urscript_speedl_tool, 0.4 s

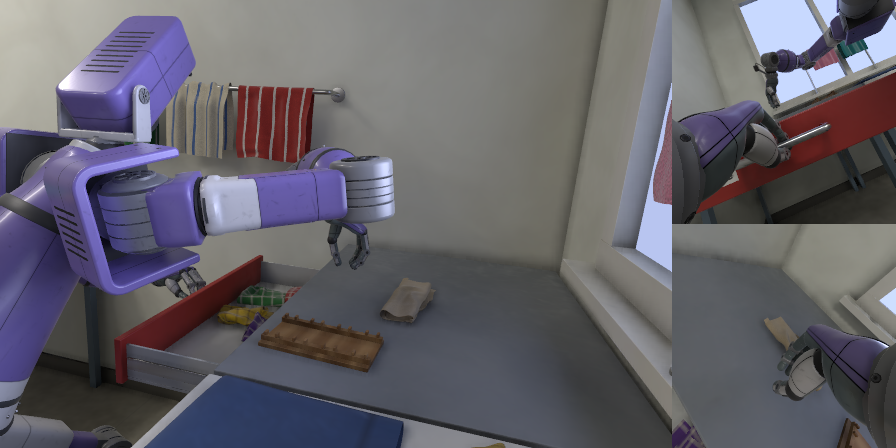R 40 290 953, -2 100 4, 99 2 15, 17, tips 15 31 124, 21 63 125, 4 63 126, -12 64 122. L -346 460 1066, 64 62 -46, -62 77 18, 0, tips 14 -46 123, 21 -55 125, 4 -51 123, -12 -48 120. Base. Camera 1157, 1 21 98, 100 -6 0

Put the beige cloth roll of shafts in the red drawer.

speedl(in_tool([-0.016, 0.138, 0.016, -0.03, 0.04, 0.54]), a=5) # right
rq_move(208) # right
set_thumb([0.000, 0.000, 0.000]) # right
set_index([0.000, 0.000, 0.000]) # right
set_middle([0.000, 0.000, 0.000]) # right
set_ring([0.000, 0.000, 0.000]) # right
speedl(in_tool([0.000, 0.000, 0.000, 0.00, 0.00, 0.00]), a=5) # left
rq_move(255) # left
set_thumb([0.000, 0.000, 0.000]) # left
set_index([0.000, 0.000, 0.000]) # left
set_middle([0.000, 0.000, 0.000]) # left
set_ring([0.000, 0.000, 0.000]) # left
set_base([0.000, 0.000, 0.000])
